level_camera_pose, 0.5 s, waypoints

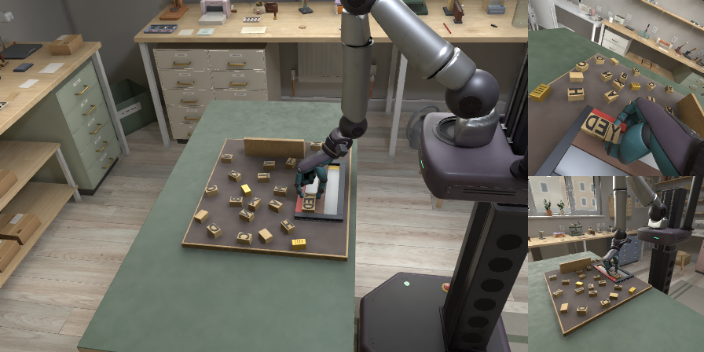R 76 851 987, -4 96 -26, -99 1 16, 18, tips 14 24 124, 14 70 125, 7 45 63, -10 43 56, -22 42 50. Base. Camera 901, -4 62 79, 100 7 0
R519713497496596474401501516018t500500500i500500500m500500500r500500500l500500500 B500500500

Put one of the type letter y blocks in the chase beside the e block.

R519713497496596474401501516025t500495500i500505500m500499500
